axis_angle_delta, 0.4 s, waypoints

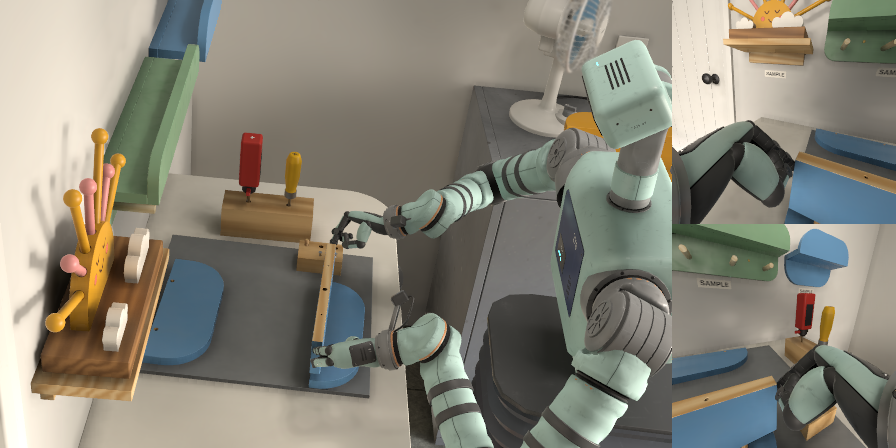R 472 -196 104, 58 41 -70, 68 -72 14, 0, tips 18 37 67, 14 43 105, 5 37 62. L 477 95 99, 59 -53 -61, -73 -67 -12, 0, tips 18 -37 67, 16 -39 104, 5 -37 62. Base. Camera 482 1256 1174, 0 -82 -57, -99 -7 11

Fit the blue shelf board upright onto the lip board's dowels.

right position: -0.1 0.5 0.1; rotation: 0.63 0.01 0.77 0.4; thumb: 0.0 0.0 0.0; index: 0.4 -1.6 -0.6; middle: 0.0 0.0 0.0
left position: -0.3 -0.3 0.1; rotation: -0.35 -0.06 -0.93 0.5; thumb: 0.0 0.0 0.1; index: 0.1 1.1 -0.5; middle: 0.0 0.0 0.0
base: 0.0 0.0 0.0
